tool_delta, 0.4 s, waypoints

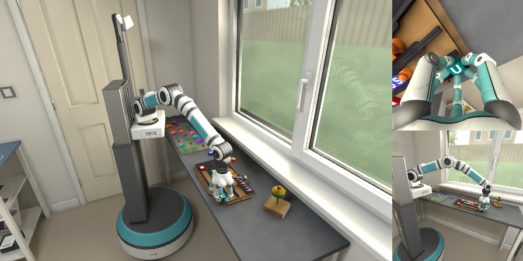R 86 742 829, 0 100 0, -93 0 -38, 31, tips 0 -24 146, 23 -7 147, 13 19 146, -14 18 146, -24 -8 147. Base. Camera 776, -2 42 91, 100 6 0

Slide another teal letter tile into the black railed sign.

R343495495501479499506t500497500i503498500m502502501r498504500l498499500 B500500500
